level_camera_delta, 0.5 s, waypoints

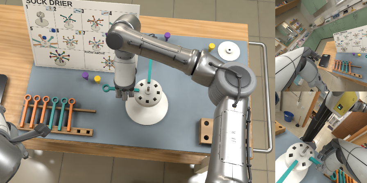R -26 982 378, -2 100 -1, -8 -1 -100, 18, tips 16 33 134, 25 67 136, 7 68 136, -11 68 132. L -282 682 158, 0 100 0, 64 0 -77, 104, tips 9 10 133, 25 -112 135, 6 -113 135, -11 -113 131. Base. Camera 1165, 0 94 35, 100 -1 0

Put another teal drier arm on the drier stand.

R433481480501546499499t500500500i500500500m500500500r499500500 L500500500500500500500 B500500500
